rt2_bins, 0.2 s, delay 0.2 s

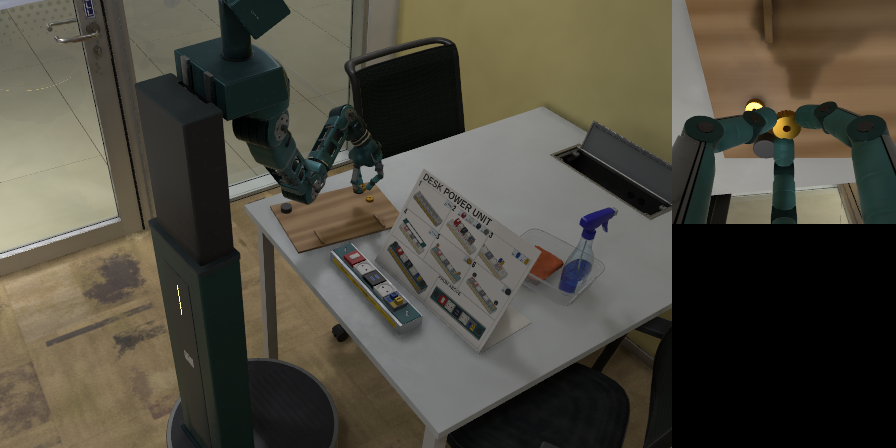R 526 133 90, 0 0 -100, -71 71 0, 19, tips 0 -16 152, 17 10 152, -16 9 152. Base. Camera -669 -1160 1323, 51 60 -62, 78 -63 2

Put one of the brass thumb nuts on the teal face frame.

0 128 128 144 128 128 128 247 128 128 128 128 128 128 128 128 128 128 128 128
